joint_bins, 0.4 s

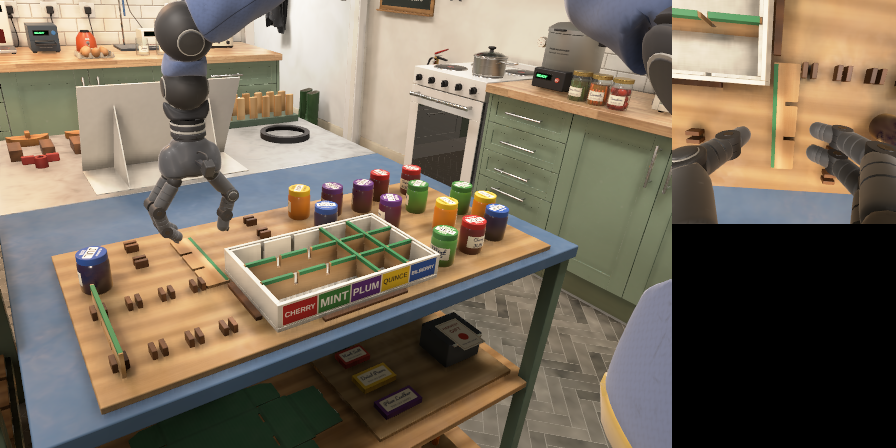R joints -40 119 7 97 -51 18 83, 644 -713 86, 0 0 -100, 84 54 1, 73, tips 0 -55 176, 15 41 171, -15 40 169. Torso joints 710. Base. Camera 424 172 525, -5 -90 -43, -100 3 5

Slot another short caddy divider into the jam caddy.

125 128 129 127 130 127 128 95 128 137 124 128 125 127 128 125 127 128 128 128 128
